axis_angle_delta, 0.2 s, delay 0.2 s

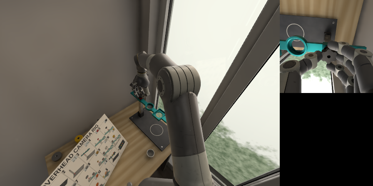R 665 192 264, 0 0 -100, 69 72 0, 29, tips 0 -21 174, 30 11 174, 0 31 179, -30 11 174. Base. Camera 24 162 831, 76 5 -65, 7 -100 0

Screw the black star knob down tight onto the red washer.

position: 0.1 0.4 0.0; rotation: 0.00 0.00 -1.00 48.9; gripper: 1.5; thumb: 0.0 -0.2 0.0; index: 0.0 1.0 0.3; middle: 0.0 -0.8 -0.1; ring: 0.0 1.0 0.3
base: 0.0 0.0 0.0
